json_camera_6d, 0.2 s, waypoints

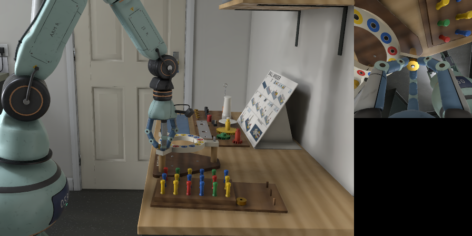R -47 85 1188, -2 97 25, -78 15 -61, 21, tips 0 -18 146, 16 9 146, -16 10 146. Base. Camera 485, 2 -97 -25
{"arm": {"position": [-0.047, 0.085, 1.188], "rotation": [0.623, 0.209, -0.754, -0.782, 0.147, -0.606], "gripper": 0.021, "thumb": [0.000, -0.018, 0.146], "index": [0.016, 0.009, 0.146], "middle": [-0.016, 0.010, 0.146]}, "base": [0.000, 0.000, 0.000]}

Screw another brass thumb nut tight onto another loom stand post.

{"arm": {"position": [-0.048, 0.083, 1.188], "rotation": [0.643, 0.205, -0.737, -0.765, 0.152, -0.625], "gripper": 0.008, "thumb": [0.000, -0.017, 0.146], "index": [0.015, 0.009, 0.146], "middle": [-0.015, 0.010, 0.146]}, "base": [0.000, 0.000, 0.000]}
